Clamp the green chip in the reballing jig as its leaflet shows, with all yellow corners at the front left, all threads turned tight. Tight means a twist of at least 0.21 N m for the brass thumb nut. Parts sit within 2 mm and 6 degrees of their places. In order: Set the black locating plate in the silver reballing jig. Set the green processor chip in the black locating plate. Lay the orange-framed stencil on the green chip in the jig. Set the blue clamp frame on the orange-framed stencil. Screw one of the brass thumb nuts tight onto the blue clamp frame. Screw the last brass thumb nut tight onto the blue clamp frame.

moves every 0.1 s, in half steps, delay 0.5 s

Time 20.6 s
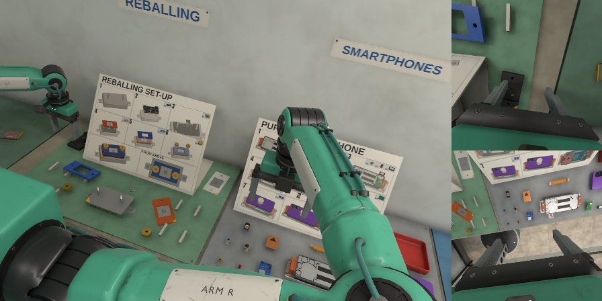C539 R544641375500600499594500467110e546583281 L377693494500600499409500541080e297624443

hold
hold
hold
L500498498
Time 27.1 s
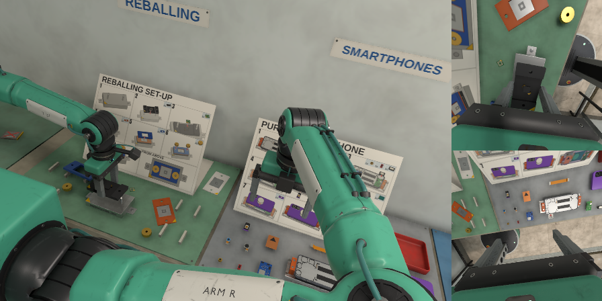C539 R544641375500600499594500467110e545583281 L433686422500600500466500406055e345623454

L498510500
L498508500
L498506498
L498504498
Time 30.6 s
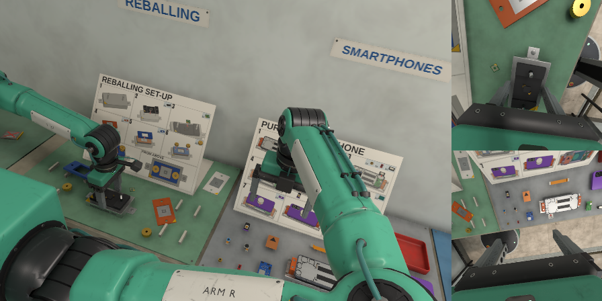C539 R544641375500600499594500467110e545583281 L433696422500600500466500406068e346628454

L543512554500434500500
L544524560500430500500
L534528547500444500500
L519524530502464498500
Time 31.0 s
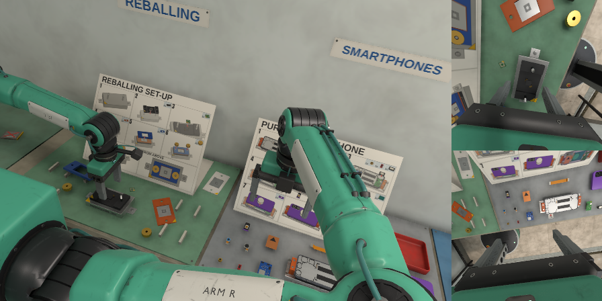C539 R544641375500600499594500467110e545583281 L434687424501600500473501404068e346624454

L508514513502482498500
hold
hold
hold
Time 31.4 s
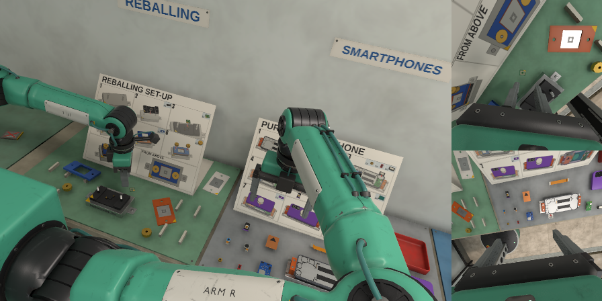C539 R544642375500600499594500467110e545583281 L443690436500600500520500402032e351625453

hold
hold
L496498499
hold
hold
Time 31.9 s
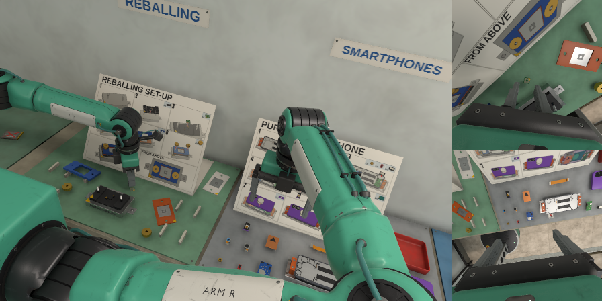C539 R544641375500600499594500467110e545583281 L445693439500600500531500405032e353628453

hold
L498510498500504500500
L498520498500506500500
L498526498500506500500
L498524498500506500500
L498514498500504500500
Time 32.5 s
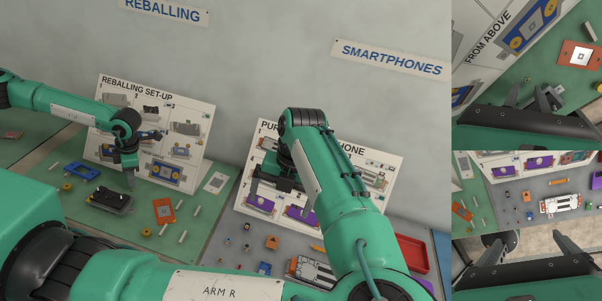C539 R544641375500600499594500467110e545583281 L445693439500600500531500405032e353628453

hold
hold
hold
L498502500
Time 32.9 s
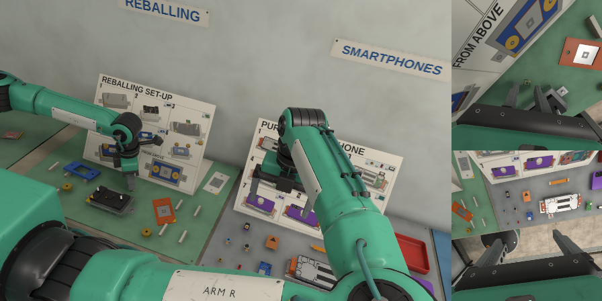C539 R544641375500600499594500467110e545583281 L445697439500600500527500404032e353630453

L500506500500498500500
L500508498500496500500
L498506498
L496508499500496500500
L498508498
L498506498
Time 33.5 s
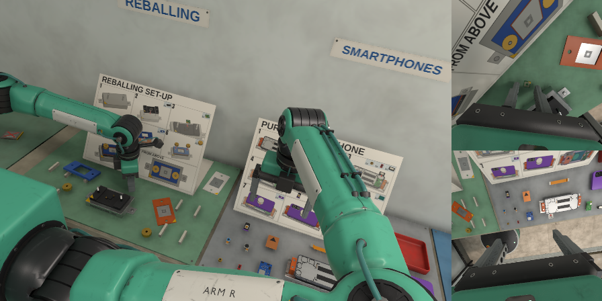C539 R544641375500600499594500467110e545583281 L445699439500600500526500403032e354631453

L498504498
L498506500
L498506500
L498498498
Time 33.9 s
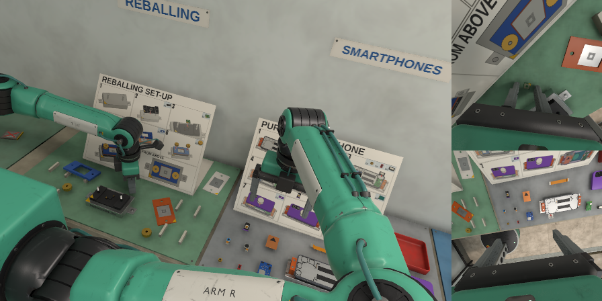C539 R544641375500600499594500467110e545583281 L445701439500600500528500404032e354632453

hold
hold
hold
hold
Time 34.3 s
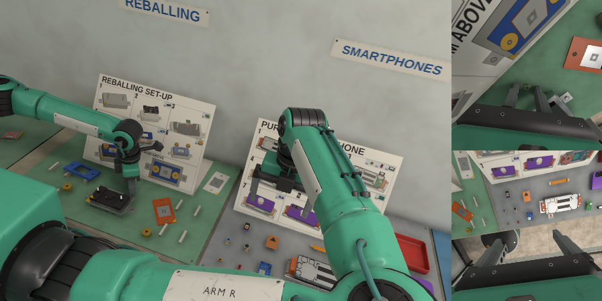C539 R544641375500600499594500467110e545583281 L445702439500600500529500404032e354633453

hold
L498500500
L498502500500500500480
hold
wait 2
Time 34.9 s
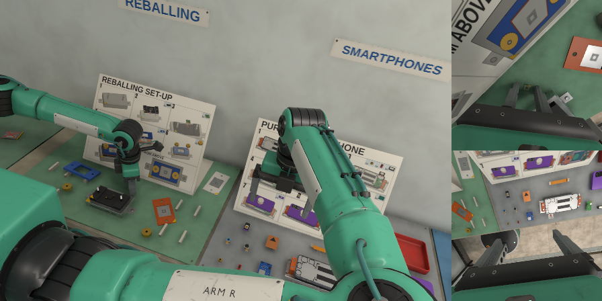C539 R544641375500600499594500467110e545583281 L445702439500600500529500404032e354633453

hold
hold
L498488498
L498474498
L495456497500504498500
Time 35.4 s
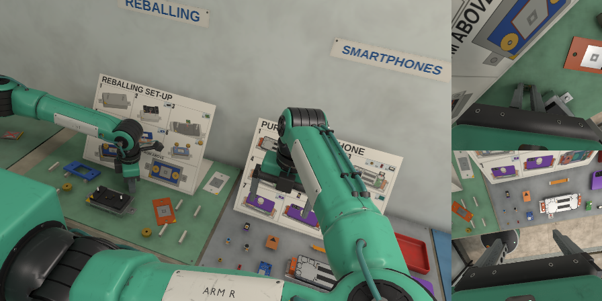C539 R544641375500600499594500467110e545583281 L445702439500600500529500404016e354633453

L493446495500514498500
L490456489500534500500
L487478484500556502500
L483492480500578500500
L480496477500592500500
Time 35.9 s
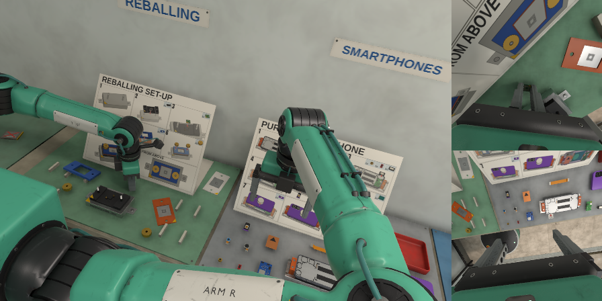C539 R544642375500600499594500467110e545583281 L445699439500600500529500404016e354632453

L478496473500598500500
L478496473500598500500
L478498473500600500500
L478498473498602500500e488488502
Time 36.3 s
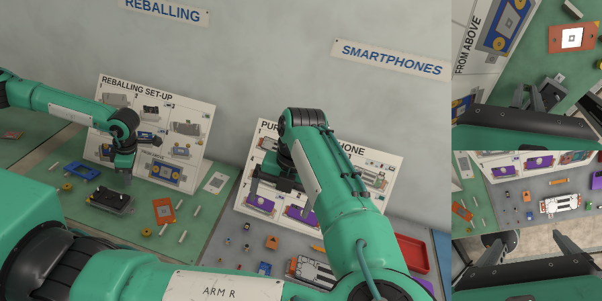C539 R544641375500600499594500467110e545583281 L444692436500600500496500400016e352627453

L478496473498600500500e492486501
L480496475500598500500e492496499
L480498477500592500500e494496501
L483502478500580500500e498498498
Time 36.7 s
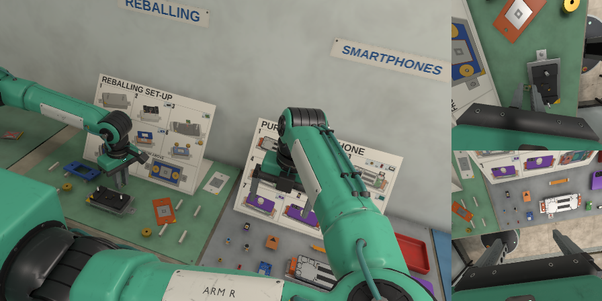C539 R544641375500600499594500467110e545583281 L439691431500600501430501429016e349626453

L487508484500558500500
L490512489500534500500
L493508495500516500500
L498502498
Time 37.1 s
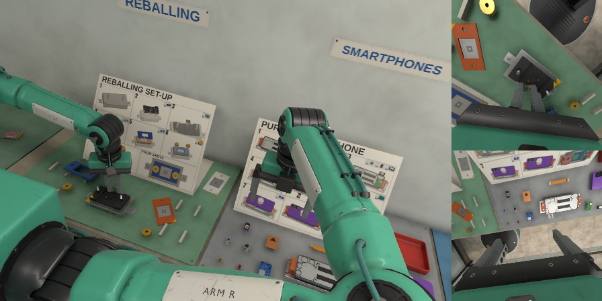C539 R544641375500600499594500467110e545583281 L435691425501600500400501495016e347624454

hold
hold
hold
L496502499
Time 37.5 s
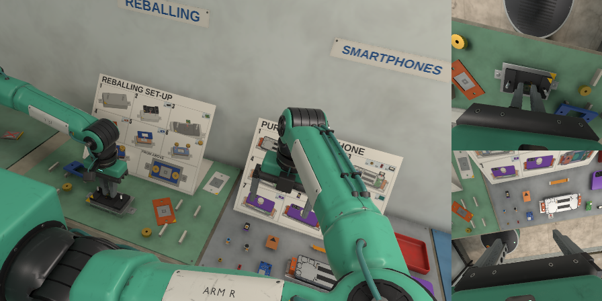C539 R544642375500600499594500467110e545583281 L433693422501600500405501532016e346625454

L496504499
L498504498
L498504498
L498504498
L498502498
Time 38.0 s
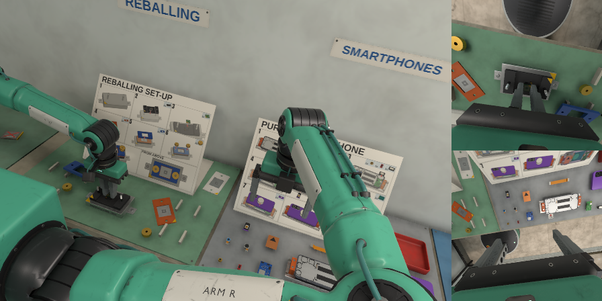C539 R544641375500600499594500467110e545583281 L433693422501600500406501533016e346625454

L498502498
L498502498
L498498498
hold
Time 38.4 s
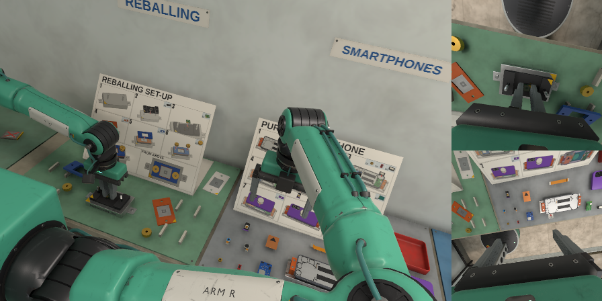C539 R544641375500600499594500467110e545583281 L433694422501600500406501533016e346626454

hold
hold
hold
hold
L498498500500502500510
L498498500500502500509
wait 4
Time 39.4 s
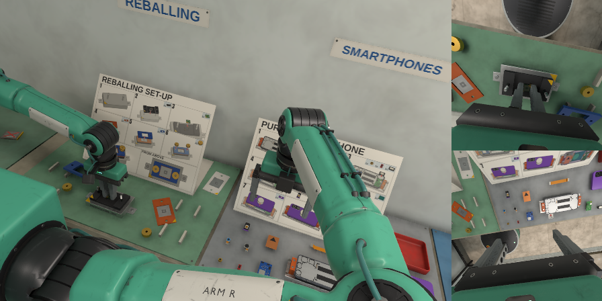C539 R544641375500600499594500467110e545583281 L433695422501600500406501533016e346626454

L498484498
L498468498502498500500
L502454498502490500500
L506452497500478500500
L516470498500452500500
L524492498500426500540
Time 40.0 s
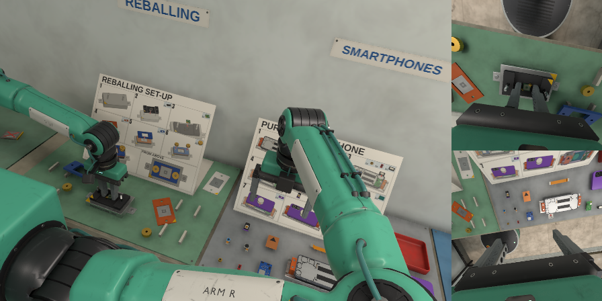C539 R544641375500600499594500467110e545583281 L433695422501600500406501534025e346626454

L532504499500406500500
L536506499500394498500
L538506498500390498500
L536506499500390498500e538504494
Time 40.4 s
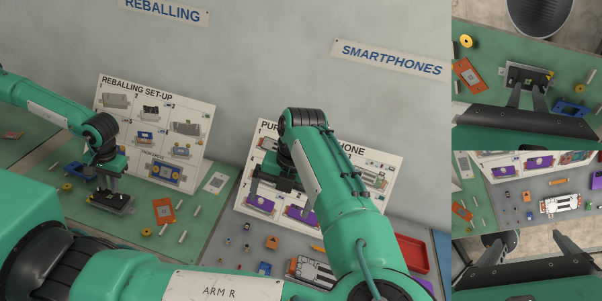C539 R544641375500600499594500467110e545583281 L434686422501600501403500526025e346621454

L538506498502390500500
L536504499502392500500
L538506498502390498500
L538506498502390498500
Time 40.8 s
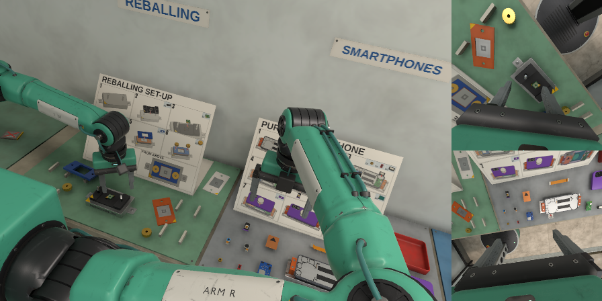C539 R544642375500600499594500467110e545583281 L441686422500600500408500460065e353622453

L536506499500390498500
L536506499500390498500
L538506498502390500500
L538506498502390500500
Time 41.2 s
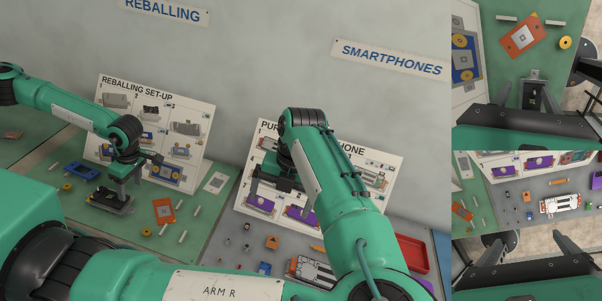C539 R544641375500600499594500467110e545583281 L450688422499600500467500406065e362623452

L538506498502390498500
L536506499502390498500
L532506499502398500500
L530510497502408500500
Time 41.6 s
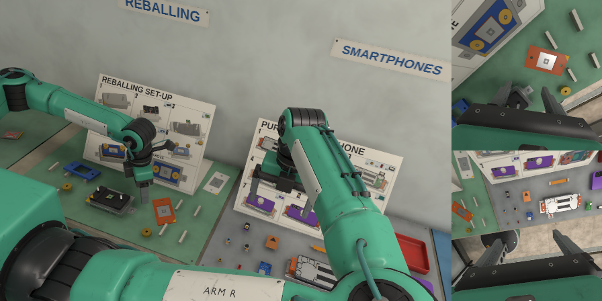C539 R544641375500600499594500467110e545583281 L458689422500600500548500412065e369625450

L522514499500432498500
L512518500500458498500
L504512499500480500500
hold
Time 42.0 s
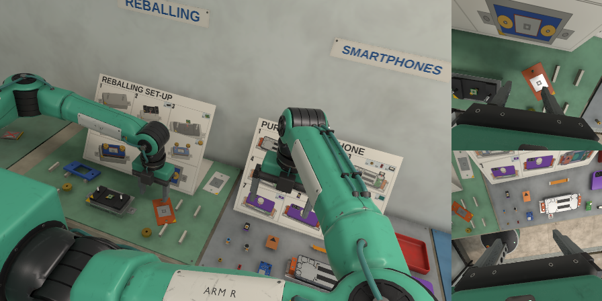C539 R544641375500600499594500467110e545583281 L467691422500600500597500476065e377627447

L498498498
hold
hold
L498504498
